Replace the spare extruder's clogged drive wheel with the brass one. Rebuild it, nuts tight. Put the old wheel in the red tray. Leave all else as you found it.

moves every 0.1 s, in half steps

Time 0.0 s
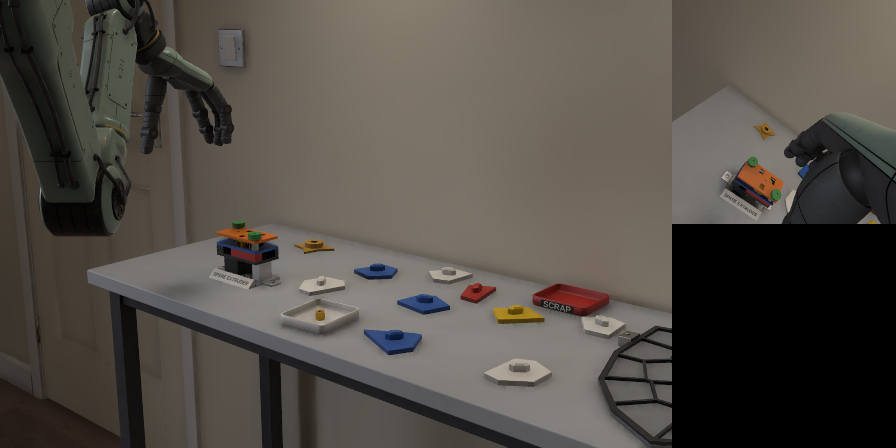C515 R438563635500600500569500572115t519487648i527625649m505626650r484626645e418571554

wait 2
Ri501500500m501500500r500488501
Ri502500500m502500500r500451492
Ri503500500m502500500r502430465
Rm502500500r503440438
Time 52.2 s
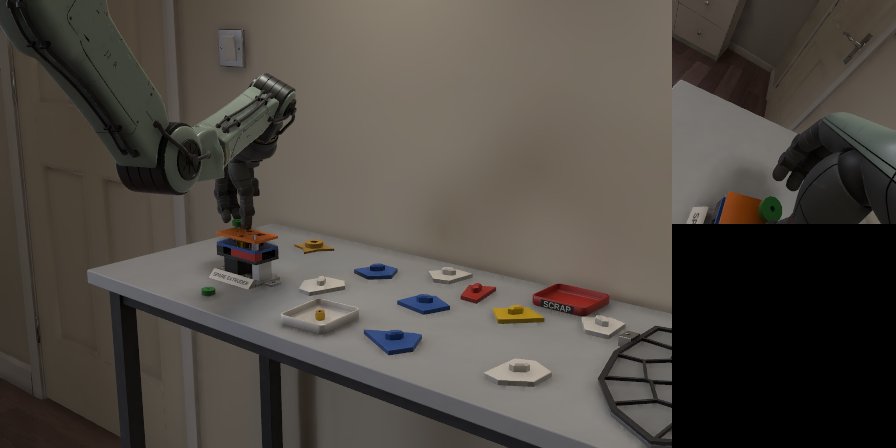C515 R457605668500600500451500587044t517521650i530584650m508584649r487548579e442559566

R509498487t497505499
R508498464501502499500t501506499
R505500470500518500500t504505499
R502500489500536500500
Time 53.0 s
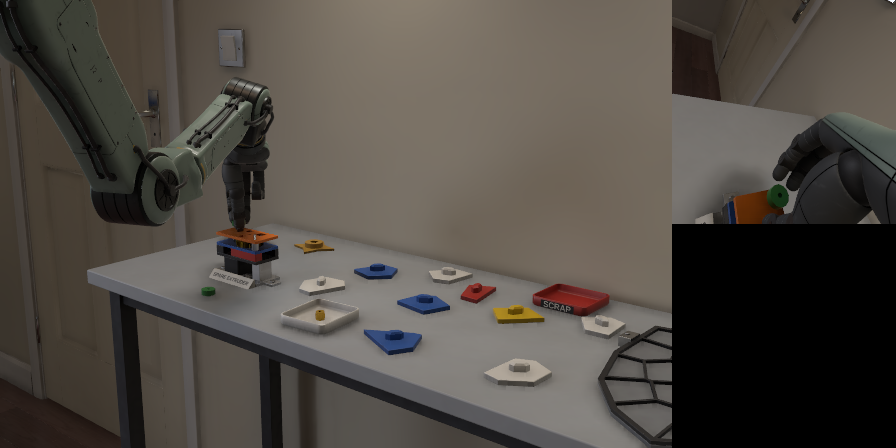C515 R458605663500600500495500600037t519528648i530584650m508584649r487548579e436568556

R499500499499544499500
R499500499500544500500
R499498501501544499500
R497500500501544499500
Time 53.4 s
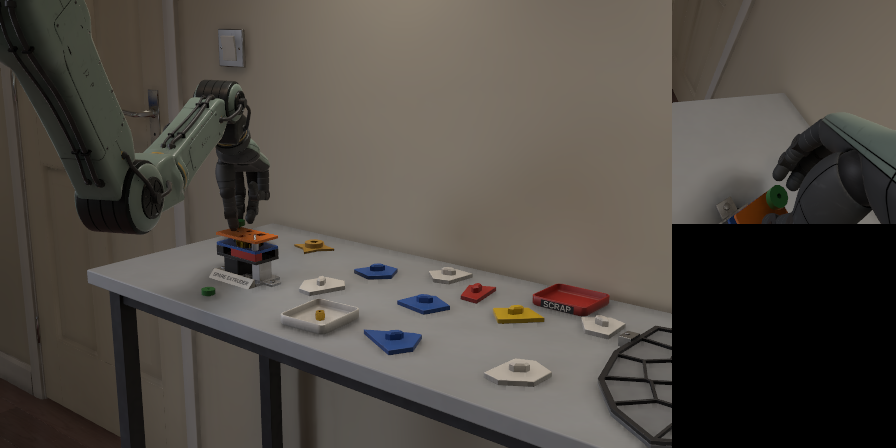C515 R458604663500600500525500597037t519528648i530584650m508584649r487548579e431570553

R499502499500544500500
R500500500499544499500
R499498501499544499500
R499500501500540500500
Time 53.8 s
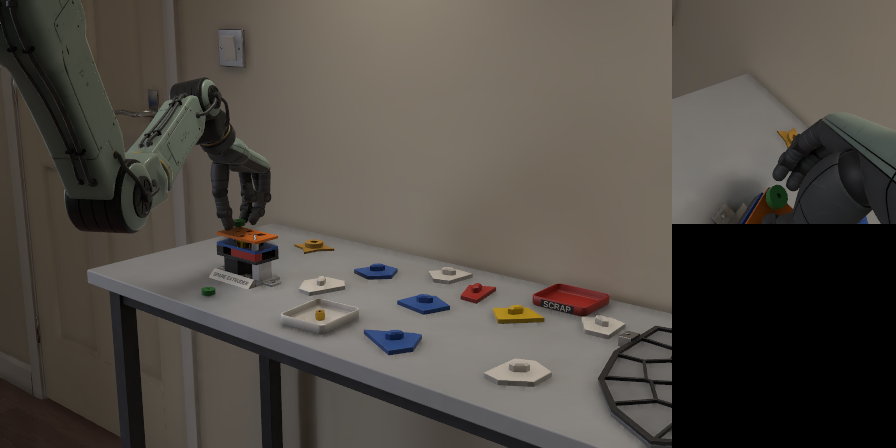C515 R458605663500600500560500580037t519528648i530584650m508584649r487548579e427570555

R500500500500524500500
hold
R500500500
R500500500500500500500
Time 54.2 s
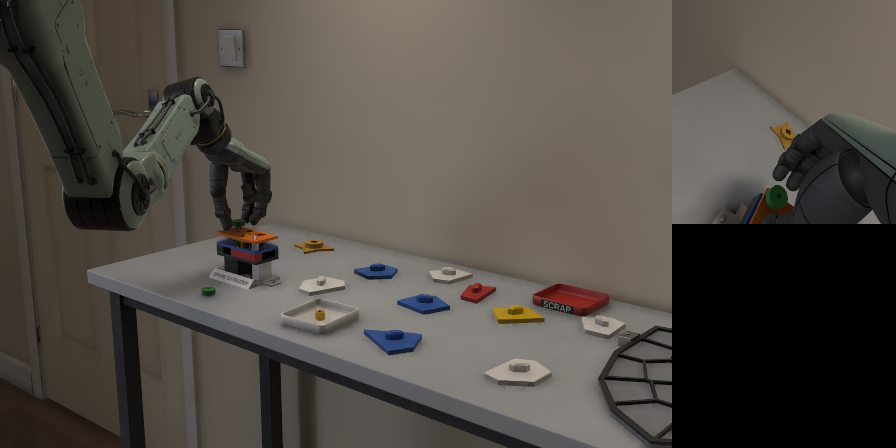C515 R458605663500600500565500576037t519528648i530584650m508584649r487548579e425570556

hold
Rt500501500i500499500
Rt500504500i500495500m500496500
hold
Rt500504500i500495500
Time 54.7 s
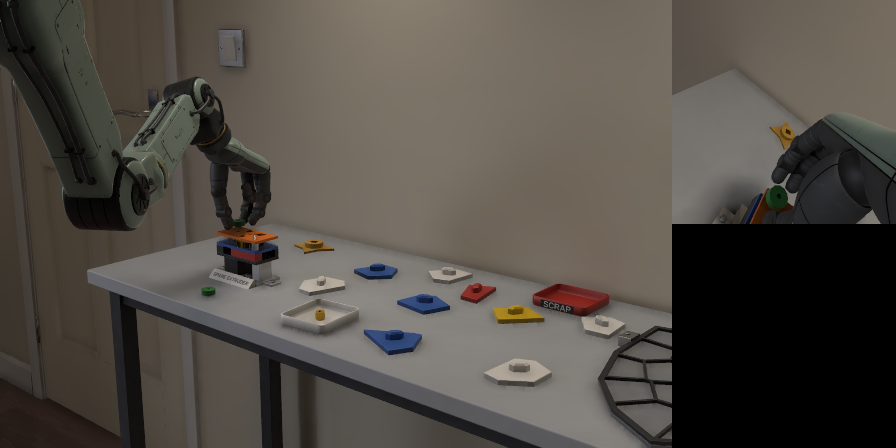C515 R458605663500600500565500576029t519532648i530579650m508580649r487548579e425570556

Rt500504500i500495500m500496500
Ri500495500
Rt500503500i500495500m500496500
Rt500503500i500499500m500496500
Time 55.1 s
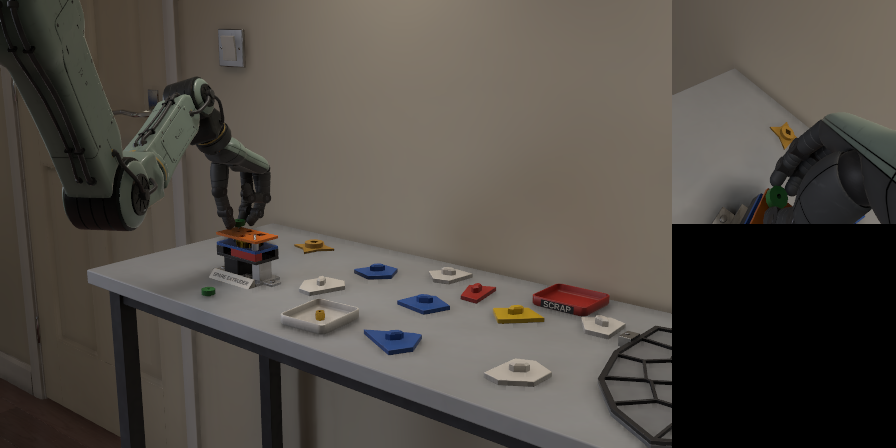C515 R458605663500600500565500576021t520535648i531575650m508576649r487548579e425570556

Rt500504500m500496500
Rt500504500m500496500
Rt500499500m500496501
Rt500501500i500498500m500501500
R500502500t500505499i500496499m500499499r500500499
